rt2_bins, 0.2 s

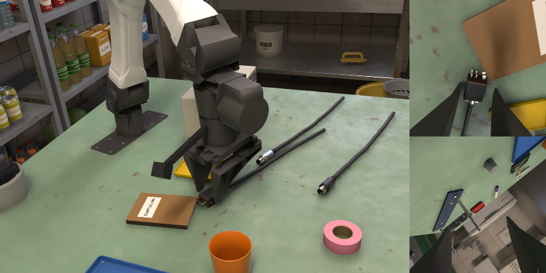R 291 -352 125, 76 35 -55, -7 89 46, 75. L 355 168 20, 0 12 -99, -96 27 3, 43. Camera 717 -332 482, -51 71 -50, 83 54 -8

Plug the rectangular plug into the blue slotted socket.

0 128 128 128 128 128 128 0 130 127 125 128 127 129 107
